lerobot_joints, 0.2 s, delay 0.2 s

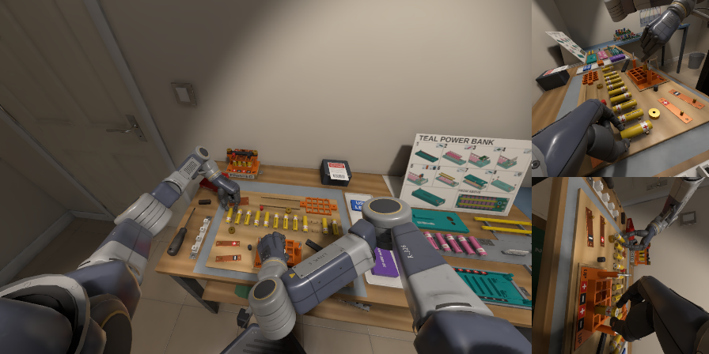R joints 0 69 -110 119 15 -112 61, 352 -8 923, 45 -49 -75, 74 67 1, 10, tips 16 30 124, 16 64 125, 6 45 63, -10 43 56, -22 42 51. L joints 24 67 -60 24 95 -104 -83, 523 207 871, -42 -8 -91, -1 100 -8, 5, tips 15 -33 124, 16 -62 125, 6 -44 74, -10 -40 66, -21 -39 59. Torso joints 593. Base. Camera 116 12 1458, 72 9 -69, 13 -99 0
{"right_j1.pos": 0.2, "right_j2.pos": 68.7, "right_j3.pos": -110.4, "right_j4.pos": 118.7, "right_j5.pos": 14.8, "right_j6.pos": -112.1, "right_j7.pos": 60.7, "right_grip.pos": 10, "right_thumb_x.pos": 16.0, "right_thumb_y.pos": 29.9, "right_thumb_z.pos": 124.1, "right_index_x.pos": 15.5, "right_index_y.pos": 63.6, "right_index_z.pos": 125.4, "right_middle_x.pos": 6.5, "right_middle_y.pos": 45.4, "right_middle_z.pos": 63.5, "right_ring_x.pos": -9.9, "right_ring_y.pos": 43.0, "right_ring_z.pos": 55.8, "right_little_x.pos": -22.2, "right_little_y.pos": 42.2, "right_little_z.pos": 51.4, "left_j1.pos": 24.1, "left_j2.pos": 66.6, "left_j3.pos": -60.0, "left_j4.pos": 24.4, "left_j5.pos": 95.4, "left_j6.pos": -103.6, "left_j7.pos": -83.4, "left_grip.pos": 5, "left_thumb_x.pos": 15.3, "left_thumb_y.pos": -33.2, "left_thumb_z.pos": 124.0, "left_index_x.pos": 15.6, "left_index_y.pos": -61.9, "left_index_z.pos": 125.1, "left_middle_x.pos": 6.3, "left_middle_y.pos": -43.7, "left_middle_z.pos": 73.9, "left_ring_x.pos": -9.8, "left_ring_y.pos": -40.0, "left_ring_z.pos": 65.7, "left_little_x.pos": -21.4, "left_little_y.pos": -39.1, "left_little_z.pos": 59.4, "t1.pos": 592.8, "forward.pos": 0.0, "left.pos": 0.0, "turn_left.pos": 0.0}

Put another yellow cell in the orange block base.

{"right_j1.pos": 3.4, "right_j2.pos": 73.7, "right_j3.pos": -103.7, "right_j4.pos": 123.7, "right_j5.pos": 20.2, "right_j6.pos": -112.0, "right_j7.pos": 55.4, "right_grip.pos": 11, "right_thumb_x.pos": 15.0, "right_thumb_y.pos": 28.6, "right_thumb_z.pos": 124.0, "right_index_x.pos": 15.5, "right_index_y.pos": 64.4, "right_index_z.pos": 125.4, "right_middle_x.pos": 6.5, "right_middle_y.pos": 42.7, "right_middle_z.pos": 69.7, "right_ring_x.pos": -9.9, "right_ring_y.pos": 40.9, "right_ring_z.pos": 63.2, "right_little_x.pos": -21.2, "right_little_y.pos": 39.5, "right_little_z.pos": 57.5, "left_j1.pos": 26.9, "left_j2.pos": 67.1, "left_j3.pos": -61.3, "left_j4.pos": 30.3, "left_j5.pos": 97.6, "left_j6.pos": -104.3, "left_j7.pos": -78.8, "left_grip.pos": 0, "left_thumb_x.pos": 16.3, "left_thumb_y.pos": -49.2, "left_thumb_z.pos": 119.0, "left_index_x.pos": 17.6, "left_index_y.pos": -45.9, "left_index_z.pos": 120.1, "left_middle_x.pos": 6.4, "left_middle_y.pos": -43.8, "left_middle_z.pos": 68.7, "left_ring_x.pos": -9.8, "left_ring_y.pos": -39.9, "left_ring_z.pos": 60.4, "left_little_x.pos": -20.0, "left_little_y.pos": -39.1, "left_little_z.pos": 55.3, "t1.pos": 593.5, "forward.pos": -0.2, "left.pos": 0.0, "turn_left.pos": 0.0}
